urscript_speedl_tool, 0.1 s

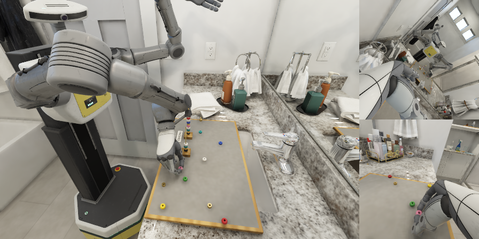R -7 484 407, 39 90 -17, -33 -3 -94, 3, tips 17 37 122, 19 64 123, 7 48 72, -11 44 65. L 112 -39 838, 26 19 -95, -88 -35 -32, 104, tips 9 10 133, 25 -112 135, 7 -113 135, -11 -113 131. Base. Camera 512, -1 55 83, 100 2 0

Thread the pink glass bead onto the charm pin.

speedl(in_tool([0.046, -0.072, -0.164, 0.34, 0.01, -0.75]), a=5) # right
rq_move(255) # right
set_thumb([0.000, 0.000, 0.000]) # right
set_index([0.000, 0.000, 0.000]) # right
set_middle([-0.010, 0.000, 0.005]) # right
set_ring([0.000, 0.000, 0.000]) # right
speedl(in_tool([0.000, 0.004, -0.003, 0.00, 0.00, 0.00]), a=5) # left
rq_move(0) # left
set_thumb([0.000, 0.000, 0.000]) # left
set_index([0.000, 0.000, 0.000]) # left
set_middle([0.000, 0.000, 0.000]) # left
set_ring([0.000, 0.000, 0.000]) # left
set_base([0.000, 0.000, 0.00])
